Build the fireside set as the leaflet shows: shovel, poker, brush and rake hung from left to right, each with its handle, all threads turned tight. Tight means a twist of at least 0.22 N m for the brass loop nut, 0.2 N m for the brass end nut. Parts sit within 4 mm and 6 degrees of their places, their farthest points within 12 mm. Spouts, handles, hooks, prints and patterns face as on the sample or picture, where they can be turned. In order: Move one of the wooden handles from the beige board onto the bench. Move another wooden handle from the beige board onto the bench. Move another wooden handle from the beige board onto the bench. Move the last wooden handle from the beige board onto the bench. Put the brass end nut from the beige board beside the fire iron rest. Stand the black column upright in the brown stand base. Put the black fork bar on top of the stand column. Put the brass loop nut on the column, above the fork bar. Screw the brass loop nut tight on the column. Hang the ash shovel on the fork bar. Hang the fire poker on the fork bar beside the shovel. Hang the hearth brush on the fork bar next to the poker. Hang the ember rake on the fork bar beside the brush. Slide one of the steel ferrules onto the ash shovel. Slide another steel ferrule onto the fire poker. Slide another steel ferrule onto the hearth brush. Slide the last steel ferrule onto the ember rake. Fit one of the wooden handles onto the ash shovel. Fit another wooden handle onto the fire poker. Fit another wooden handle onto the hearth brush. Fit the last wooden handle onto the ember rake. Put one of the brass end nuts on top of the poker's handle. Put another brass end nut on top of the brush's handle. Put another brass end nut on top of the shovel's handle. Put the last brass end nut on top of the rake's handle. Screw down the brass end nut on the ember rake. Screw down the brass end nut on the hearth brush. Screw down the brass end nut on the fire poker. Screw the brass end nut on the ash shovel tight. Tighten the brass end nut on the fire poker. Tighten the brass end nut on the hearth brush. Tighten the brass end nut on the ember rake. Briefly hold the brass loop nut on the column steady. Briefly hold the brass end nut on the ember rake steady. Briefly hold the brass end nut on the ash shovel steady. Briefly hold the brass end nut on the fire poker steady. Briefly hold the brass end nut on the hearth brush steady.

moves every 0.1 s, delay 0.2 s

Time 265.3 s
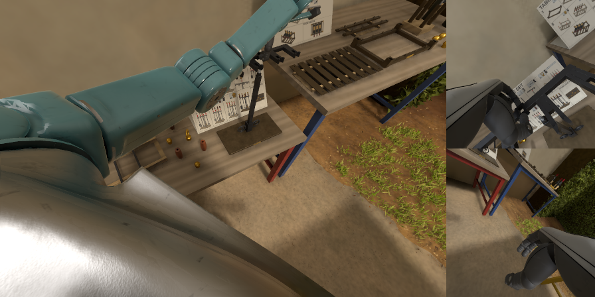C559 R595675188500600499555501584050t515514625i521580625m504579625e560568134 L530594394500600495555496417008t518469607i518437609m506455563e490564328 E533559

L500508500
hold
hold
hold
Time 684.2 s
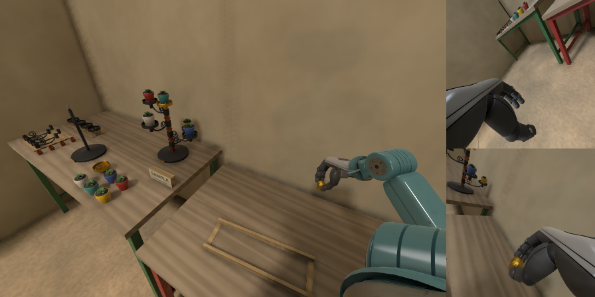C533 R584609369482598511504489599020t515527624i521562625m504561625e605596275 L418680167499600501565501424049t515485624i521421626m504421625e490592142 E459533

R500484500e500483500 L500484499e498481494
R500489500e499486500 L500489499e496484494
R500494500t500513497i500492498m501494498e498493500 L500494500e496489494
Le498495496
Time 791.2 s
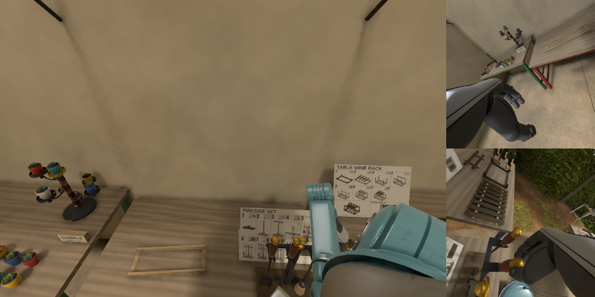C533 R590659346486598513575520436019t515528624i521562626m504563625e557620286 L408682180500600500565500424049t515485624i521421626m504421625e455580127 E459533

R500500499499500500500
hold
R499500501
Rt502512497i500490497
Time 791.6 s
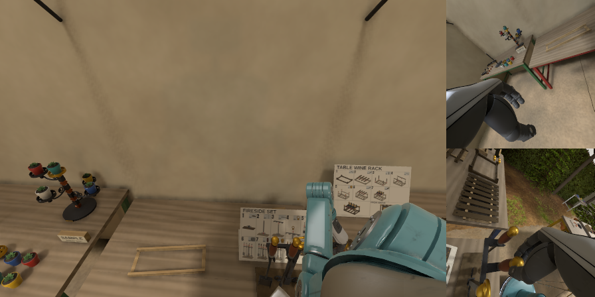C533 R590659346487598513570519431019t516528624i521562626m504563625e551620290 L407682180500600500565500424049t515485624i521421626m504421625e455580127 E459533

Rt501505499i500496499m500499500
Rt500499500i499500500m500501500
Rt500499500i499501500
Rt500498500i500502500m500502500
Rt500498500i500502500m500502500
Rt500496500i500503500m500504500
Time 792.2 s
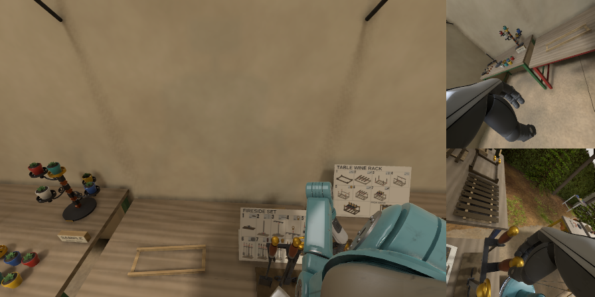C533 R590659346486598513570519432023t516527624i521565626m504565625e551620290 L408682180500600500565500424049t515485624i521421626m504421625e455580127 E459533

Rt500495500i500509499m500506500
Rt500497500i500507499
Ri500504499
hold
R500497501500484500500i500499500
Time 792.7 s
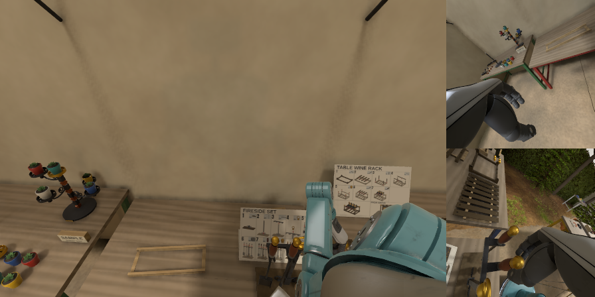C533 R590659346486598513570519432034t516522624i521572625m504570625e551620291 L408682180500600500565500424049t515485624i521421626m504421625e455580127 E459533

R500494502500461500500
R501494501500447500500
R500497501500443500500e532499460
R499500502500443500500
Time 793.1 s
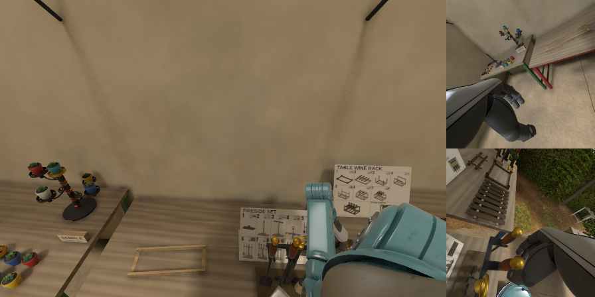C533 R590658346484598509586519452035t516522624i521572625m504571625e554620285 L408682180500600500565500424049t515485624i521421626m504421625e456580127 E459533

R499500503500443501500e544487464
R498500502500444501500e549481467
R498500501500444501500
R498500501501443501500
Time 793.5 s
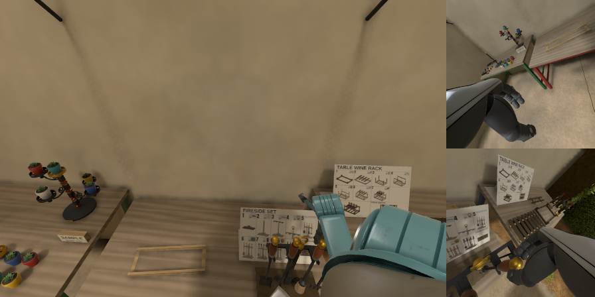C533 R590657347483598493593519532034t516522624i521572625m504571625e570618270 L408682180500600500565500424049t515485624i521421626m504421625e456580127 E459533

R498499501501443501500
R498499500500443501500
R499500500500443501500
R499500500501444501500
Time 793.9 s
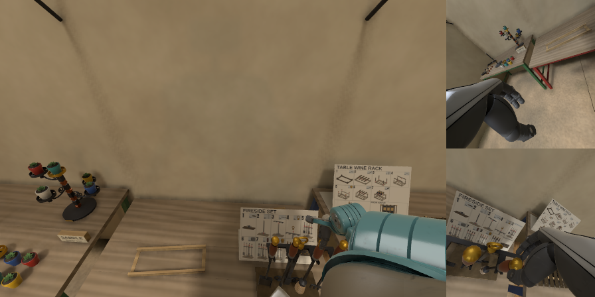C533 R589657347493598482539519590034t516522624i521572625m504571625e589607261 L408682180500600500565500424049t515485624i521421626m504421625e456580127 E459533

R499500499501444501500
R500499499500444501500e526468526
R500499499500443501500e514481529
R500499499500443501500
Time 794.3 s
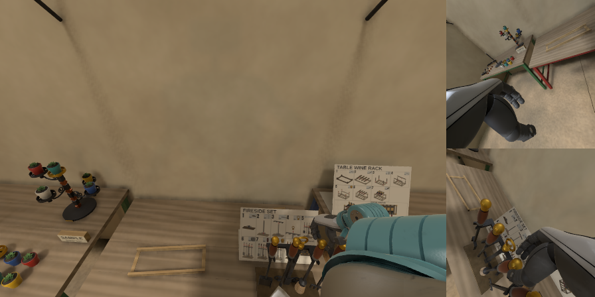C533 R588657346509598483460519589034t516522624i521572625m504571625e606590264 L408682180500600500565500424049t515485624i521421626m504421625e455580127 E459533

R500500499500443500500
R501500498500443500500
R501499498500443500500
R501499499500443500500
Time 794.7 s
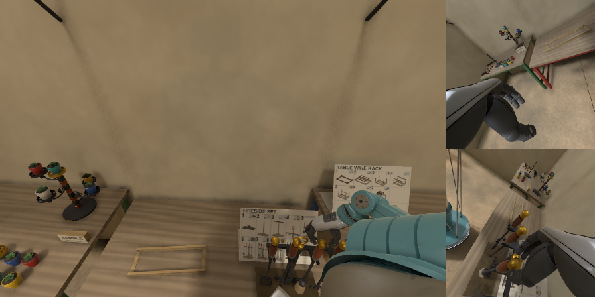C533 R589658345518598494407519530034t516522624i521572625m504571625e611584278 L408683180500600500565500424049t515485624i521421626m504421625e455580127 E459533

R502500499500443500500
R502500499500443500500
R503500499500443500500
R503500500500443500500
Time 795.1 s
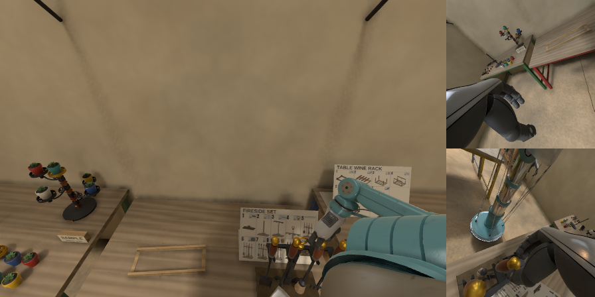C533 R589658345517598510415519451034t516522624i521572625m504571625e611579292 L408683180500600500565500424049t515485624i521421626m504421625e455580127 E459533

R502500500500443500500
R502502501500443500500e498483520
R502506501500444500500t500501500m500499500
R502506501499460500500t500505500i500496500m500495500
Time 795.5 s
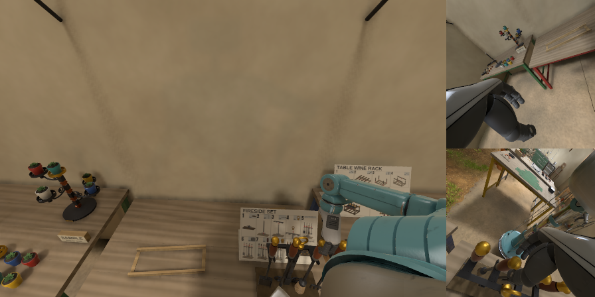C533 R590658345504598519480519404034t516522624i521572625m504571625e609573303 L408683180500600500565500424049t515485624i521421626m504421625e455580127 E459533

R501503500499483500500
Rt499504500i500496500m500495500
Rt499504500i500496500m500495500
Rt500504500i500496500m500495500
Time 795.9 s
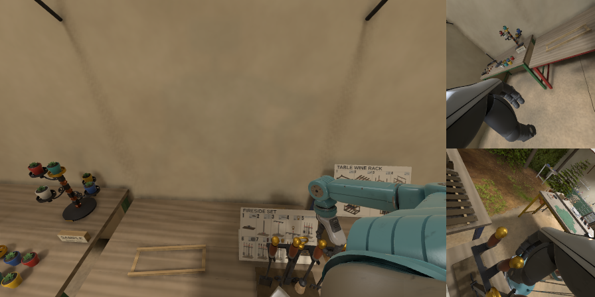C533 R590659346493598517535518408028t516526624i521569625m504568625e608569308 L408682180500600500565500424049t515485624i521421626m504421625e456580127 E459533

Rt500499500i500496500m500495500
Ri500498500m501500500
Rt500505499m501499499
Rt501512498i500496499m500498499
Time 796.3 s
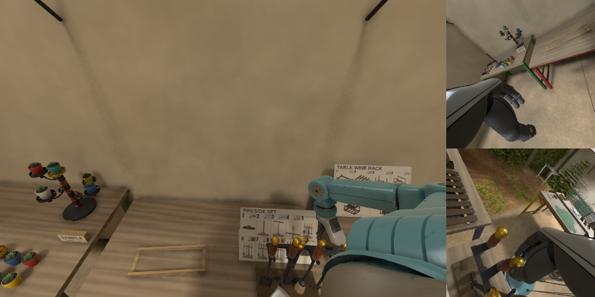C533 R590659346493598517534518408022t515527625i521565625m504563626e608569308 L408682180500600500565500424049t515485624i521421626m504421625e456580127 E459533

Rt501516496i500494498m500496498
R499500500501515500500t501513497m500495498
R498500499501536500500t501509498
R498500499500550500500
